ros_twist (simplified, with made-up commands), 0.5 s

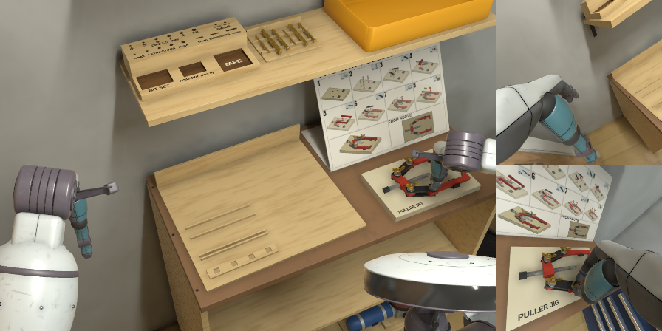R 603 -402 70, -1 2 -100, 75 -66 -2, 0, tips 20 46 151, 25 71 153, 9 54 87. L 643 495 317, 0 0 -100, -100 0 0, 119, tips 22 14 152, 30 -130 154, 6 -130 154. Base. Camera -136 444 1195, 64 -26 -72, -40 -92 -2

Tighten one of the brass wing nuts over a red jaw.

right_twist: {linear: {x: 0.001, y: 0.002, z: 0.000}, angular: {x: -0.01, y: -0.01, z: -0.95}}
right_gripper: {position: 0.001}
right_thumb: {thumb_x: -0.001, thumb_y: -0.005, thumb_z: 0.002}
right_index: {index_x: -0.002, index_y: 0.011, index_z: 0.004}
right_middle: {middle_x: 0.000, middle_y: 0.003, middle_z: -0.004}
left_twist: {linear: {x: 0.000, y: 0.000, z: 0.000}, angular: {x: 0.00, y: 0.00, z: 0.00}}
left_gripper: {position: 0.119}
left_thumb: {thumb_x: 0.000, thumb_y: 0.000, thumb_z: 0.000}
left_index: {index_x: 0.000, index_y: 0.000, index_z: 0.000}
left_middle: {middle_x: 0.000, middle_y: 0.000, middle_z: 0.000}
cmd_vel: {linear: {x: 0.000, y: 0.000}, angular: {z: 0.000}}
